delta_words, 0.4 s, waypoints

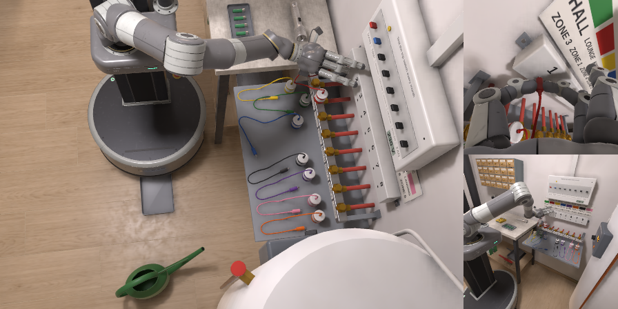R 474 1339 759, 96 20 -17, 4 -76 -65, 7, tips 0 -18 156, 30 94 177, 0 12 158, -30 95 177. Base. Camera 1597, 6 95 31, 100 -6 0

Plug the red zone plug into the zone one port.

R right 7 tipaway 0 close 7t500518490i500500500m500471480r500500500 B500500500
